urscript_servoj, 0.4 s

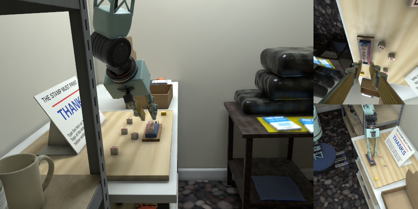R joints 39 51 111 -92 37 -39, 530 -674 97, -17 -64 -75, 99 -12 -13, 30. Torso joints 198. Base. Camera 400 250 400, 10 -96 -28, -100 -9 -5
servoj([0.6873, 0.8862, 1.9359, -1.6115, 0.6486, -0.6834])
rq_move(212)
set_torso([0.198])
set_base([0.000, 0.000, 0.0000])

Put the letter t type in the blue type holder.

servoj([0.6855, 0.8738, 1.7971, -1.0288, 0.6225, -1.1808])
